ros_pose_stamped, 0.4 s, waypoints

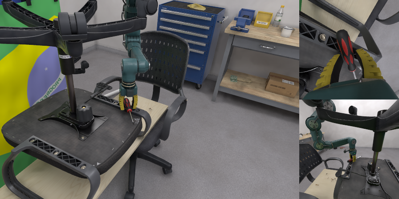R 62 -171 769, 0 0 -100, 74 67 0, 40. Base. Camera 529 -955 1425, -34 76 -55, 89 45 7
pose: {position: {x: 0.0624, y: -0.1714, z: 0.7688}, orientation: {x: 0.403, y: 0.915, z: 0.001, w: 0.001}}
gripper: {position: 0.0398}
base: {forward: 0.0000, left: 0.0000, turn_left: 0.000}

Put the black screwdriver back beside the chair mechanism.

pose: {position: {x: 0.0624, y: -0.1714, z: 0.7690}, orientation: {x: 0.403, y: 0.915, z: 0.001, w: 0.001}}
gripper: {position: 0.0002}
base: {forward: 0.0000, left: -0.0001, turn_left: 0.000}
